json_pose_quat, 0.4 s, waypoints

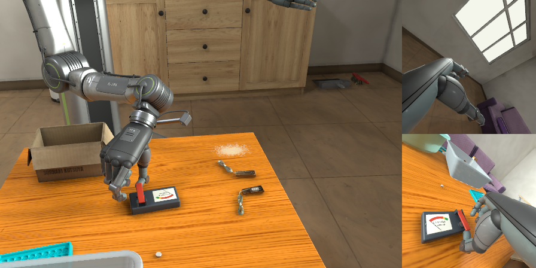R 580 -408 21, 5 -21 -98, 21 -95 21, 27, tips 20 25 128, 20 87 130, 7 52 89, -12 48 79, -25 46 71. L 547 472 355, 74 -67 -6, -67 -74 8, 114, tips 18 13 147, 25 -124 148, 5 -124 149, -15 -125 145, -33 -123 122. Camera 1116 -834 546, -54 69 -48, 79 61 -1
{"right": {"position": [0.580, -0.408, 0.021], "rotation": [0.106, 0.988, 0.110, 0.012], "gripper": 0.027, "thumb": [0.020, 0.025, 0.128], "index": [0.020, 0.087, 0.130], "middle": [0.007, 0.052, 0.089], "ring": [-0.012, 0.048, 0.079], "little": [-0.025, 0.046, 0.071]}, "left": {"position": [0.547, 0.472, 0.355], "rotation": [0.274, 0.690, -0.236, 0.627], "gripper": 0.114, "thumb": [0.018, 0.013, 0.147], "index": [0.025, -0.124, 0.148], "middle": [0.005, -0.124, 0.149], "ring": [-0.015, -0.125, 0.145], "little": [-0.033, -0.123, 0.122]}}

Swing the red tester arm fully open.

{"right": {"position": [0.617, -0.437, 0.074], "rotation": [0.106, 0.989, 0.106, 0.010], "thumb": [0.019, 0.025, 0.128], "ring": [-0.012, 0.048, 0.078], "little": [-0.025, 0.046, 0.072]}}
